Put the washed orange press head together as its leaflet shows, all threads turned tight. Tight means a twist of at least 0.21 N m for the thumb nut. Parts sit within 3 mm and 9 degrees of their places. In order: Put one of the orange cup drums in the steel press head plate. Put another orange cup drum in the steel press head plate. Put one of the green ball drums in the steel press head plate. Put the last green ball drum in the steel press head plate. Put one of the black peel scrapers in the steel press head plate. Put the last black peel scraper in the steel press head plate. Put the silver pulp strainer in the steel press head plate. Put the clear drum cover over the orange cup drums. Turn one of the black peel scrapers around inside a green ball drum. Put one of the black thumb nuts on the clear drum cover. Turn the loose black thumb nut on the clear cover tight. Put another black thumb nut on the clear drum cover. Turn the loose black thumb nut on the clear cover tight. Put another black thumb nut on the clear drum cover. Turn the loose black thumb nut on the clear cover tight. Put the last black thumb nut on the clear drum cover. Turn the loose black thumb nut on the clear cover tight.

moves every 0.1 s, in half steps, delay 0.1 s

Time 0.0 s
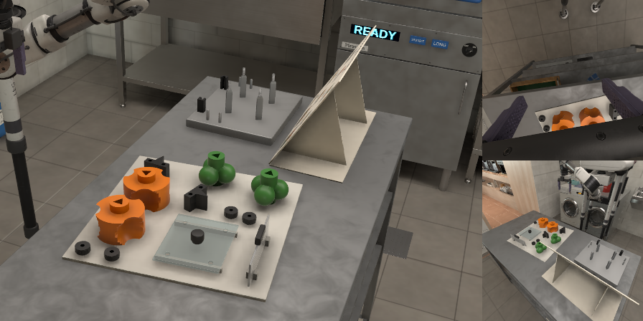C531 R384651572500600499531501595110e441621638

hold
B504497498
B515491494
B529482489
B541475484
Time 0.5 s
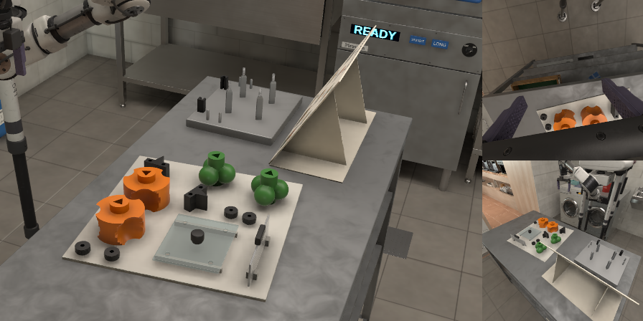C531 R385650569500600499532501595110e443621635

B547471482
B546472482
B538477485
B525485490
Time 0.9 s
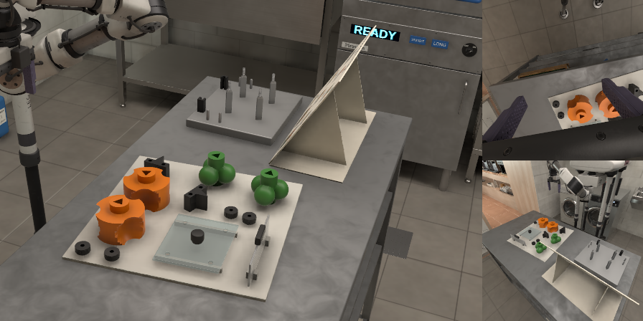C531 R395651547500600499536501593110e455621612

hold
hold
hold
hold
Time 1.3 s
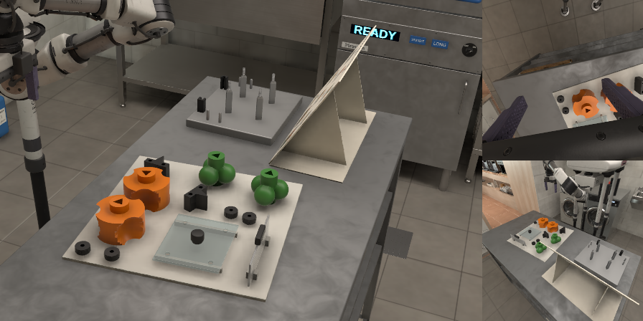C531 R397650543500600499538501593110e459621604

hold
hold
hold
R515510505500490500497
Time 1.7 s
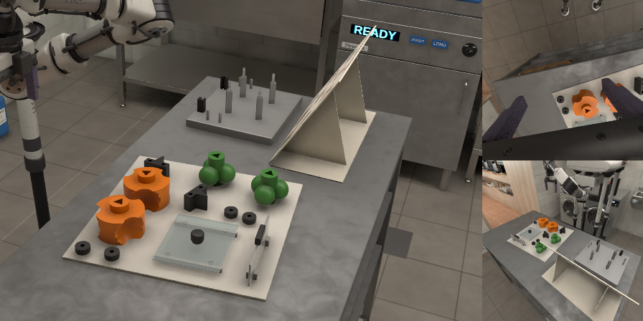C531 R397651543500600499538501593110e458621604

R534524511500478500490
R556538520500464500500
R571550527500454500489
R584558532500444500500
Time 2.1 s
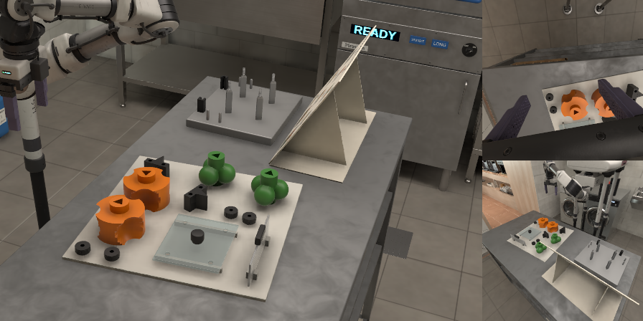C531 R405656546500600499520501598093e461623611

R589562534500440500492
R589562534500440500500
R591562533502440499493
R591562533502440499500
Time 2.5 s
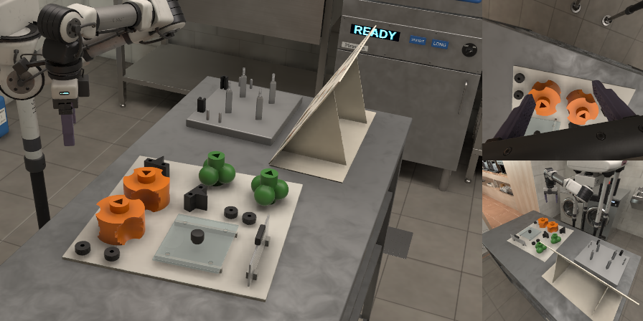C531 R423669552499600499478500598078e463630630

R591562533500440500492
R591562533499440498500
R590562531499440498494
R583558530500444500500
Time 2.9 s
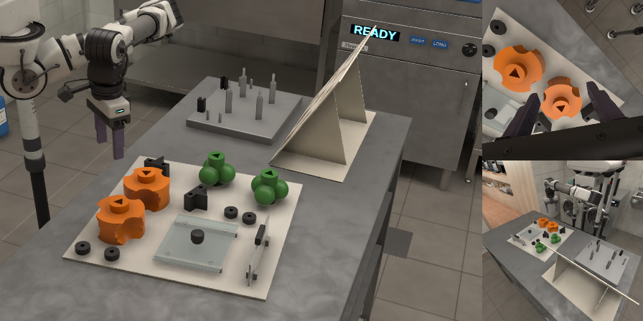C531 R442682559500600500439500579063e461636646

R573552527500450500497
R556538520501462497500
R539526514501476497500
R519512506499488498500
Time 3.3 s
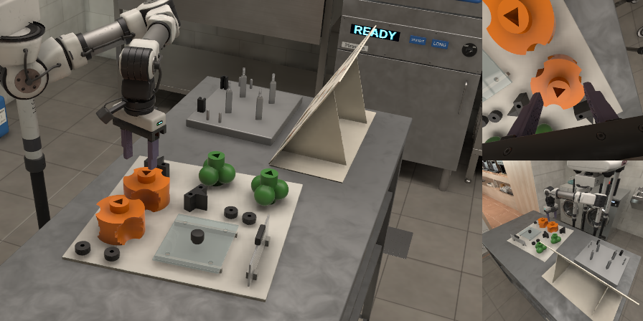C531 R456692564500600500417500556060e458640655

R505504502500496500500
hold
hold
hold
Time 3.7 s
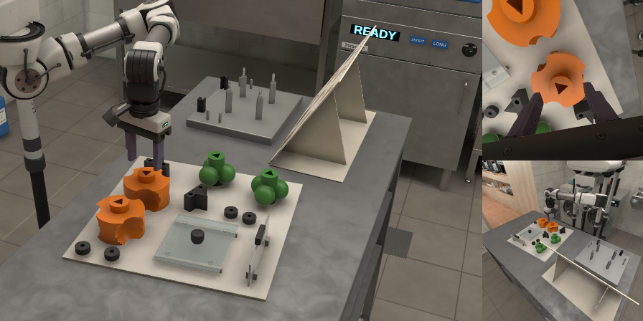C531 R458693565500600500415500553060e458640656

hold
R504518499
R505538496
R503546497
R502540499
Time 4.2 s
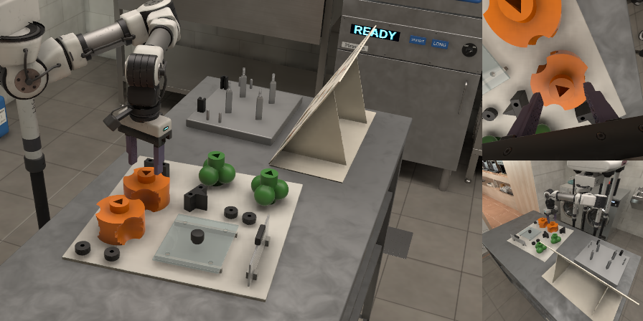C531 R458696565500600500415500553060e459642655

R500524500
hold
hold
R500500500499500498460
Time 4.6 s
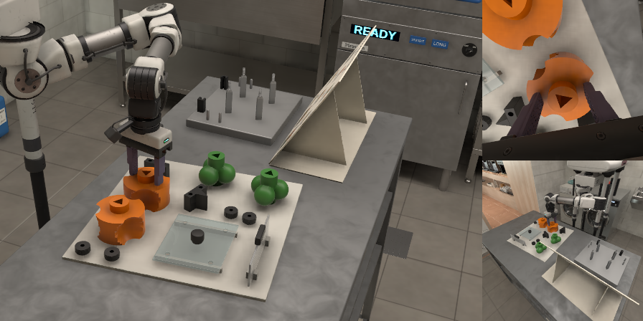C531 R458702564500600500415500553060e459645655

R500500500499500498460
R500500500500500500460
R500500500498500501460
R500500500500500500460
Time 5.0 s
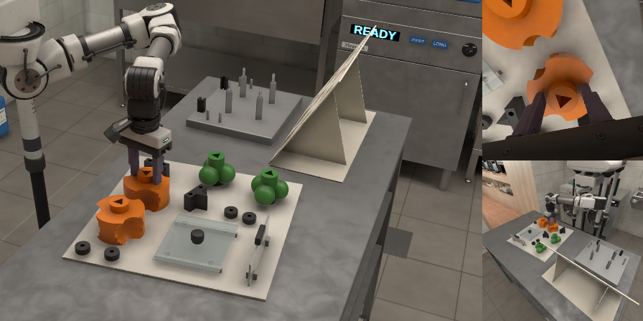C531 R458702564500600500415500553044e459644655

R500500500500500500490
R500500500500500500490
R501500502498500501490
hold
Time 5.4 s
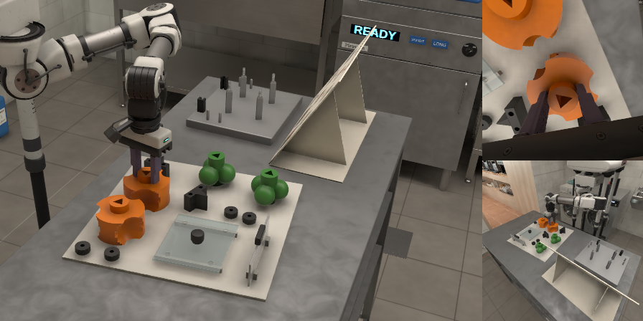C531 R458702564500600500415500553040e459645655

R500500500500500500500
hold
hold
hold
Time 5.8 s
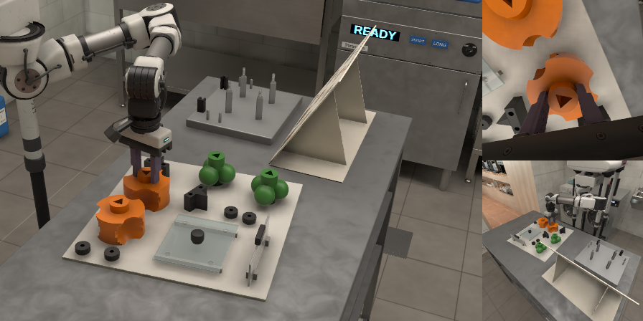C531 R458702564500600500415500553040e459645655

R503476501
R503448503
R508418510500496500500
R513404519500492500500
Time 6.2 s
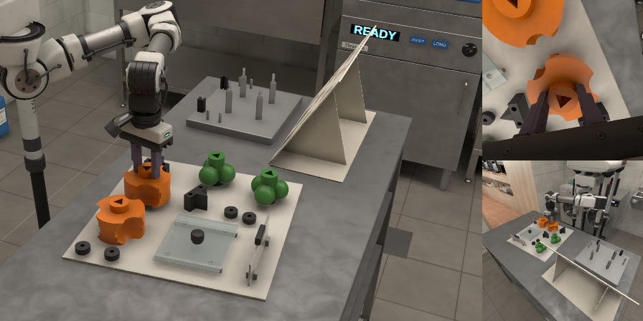C531 R459697565500600500415500553040e458642656

R525404535500486500500
R539416554500482500500
R549438572500476500500
R557458582502472499500
